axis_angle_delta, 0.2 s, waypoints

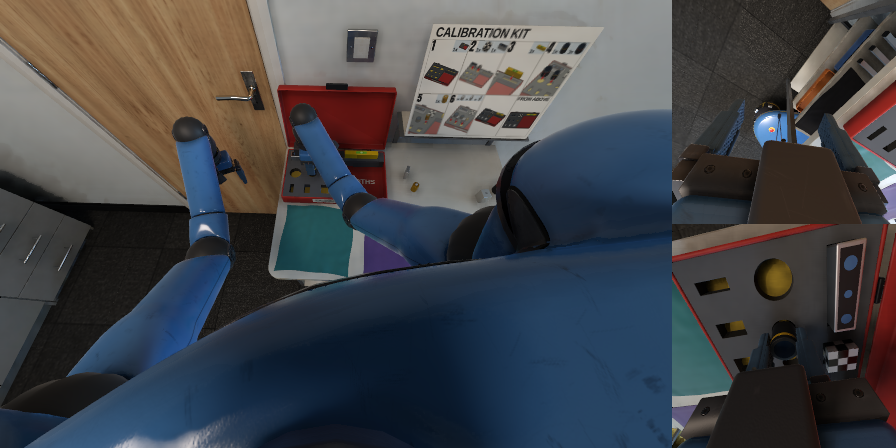R 620 -140 76, 0 -1 -100, 92 -40 0, 31. L 632 148 116, 0 0 -100, 0 -100 0, 94. Base. Head -22 66. Camera 86 -22 775, 38 -15 -91, -37 -93 0

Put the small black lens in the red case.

right position: 0.0 0.0 -0.3; gripper: 2.1
left position: 0.0 0.0 0.0
base: 0.0 0.0 0.0
